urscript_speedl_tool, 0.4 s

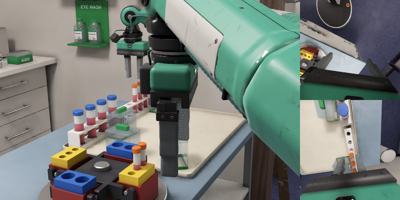R -62 332 1455, 1 100 0, -88 1 48, 34. L 32 221 521, 0 100 0, -20 0 -98, 110. Base. Camera 1354, -1 28 96, 100 2 0

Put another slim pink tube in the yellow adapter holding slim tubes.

speedl(in_tool([-0.018, 0.011, 0.010, 0.00, 0.00, 0.00]), a=5) # right
rq_move(176) # right
speedl(in_tool([0.000, 0.000, 0.000, 0.00, 0.00, 0.00]), a=5) # left
rq_move(0) # left
set_base([0.000, 0.000, 0.000])
